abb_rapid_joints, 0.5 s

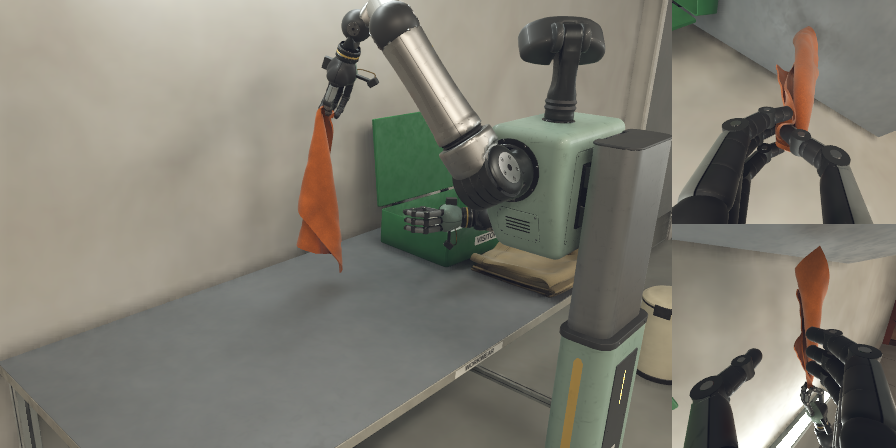R joints 64 61 -123 126 51 -8 -41, 505 -94 197, 75 66 -1, -66 75 0, 51, tips 0 -35 145, 23 33 147, 0 33 147, -23 33 147. L joints 147 15 -123 80 -73 36 87, 625 119 510, 38 1 -93, -40 90 -16, 1, tips 0 4 142, 23 0 143, 0 -14 148, -23 -2 144. Torso joints 746. Base. Camera -589 1352 814, 65 -68 -34, -72 -70 2
T_ROB_R: MoveAbsJ [63.8,60.8,-123.0,126.3,50.9,-8.4,-41.4], vmax, fine, tool0;
T_ROB_R: g_MoveTo 50.8;
T_ROB_R: Set_thumb [0.0,-35.0,145.0];
T_ROB_R: Set_index [23.0,33.4,146.5];
T_ROB_R: Set_middle [0.0,33.5,146.8];
T_ROB_R: Set_ring [-23.0,33.5,146.9];
T_ROB_L: MoveAbsJ [146.8,14.9,-123.3,80.3,-73.1,36.3,86.9], vmax, fine, tool0;
T_ROB_L: g_MoveTo 0.6;
T_ROB_L: Set_thumb [0.0,4.3,142.2];
T_ROB_L: Set_index [23.0,0.0,143.3];
T_ROB_L: Set_middle [0.0,-14.0,148.0];
T_ROB_L: Set_ring [-23.0,-2.4,144.0];
Set_torso [746.5];
Set_base [0.0,0.0,0.0];

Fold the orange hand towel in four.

T_ROB_R: MoveAbsJ [63.8,60.9,-123.0,126.2,50.9,-8.3,-41.3], vmax, fine, tool0;
T_ROB_R: g_MoveTo 50.2;
T_ROB_R: Set_thumb [0.0,-35.4,144.9];
T_ROB_R: Set_index [23.0,33.8,146.5];
T_ROB_R: Set_middle [0.0,33.1,146.7];
T_ROB_R: Set_ring [-23.0,33.1,146.8];
T_ROB_L: MoveAbsJ [146.7,14.7,-123.3,80.2,-73.1,36.3,87.0], vmax, fine, tool0;
T_ROB_L: g_MoveTo 0.0;
T_ROB_L: Set_thumb [0.0,-6.6,136.1];
T_ROB_L: Set_index [23.0,-0.1,143.2];
T_ROB_L: Set_middle [0.0,1.6,142.2];
T_ROB_L: Set_ring [-23.0,0.7,142.4];
Set_base [-0.1,0.7,0.0];
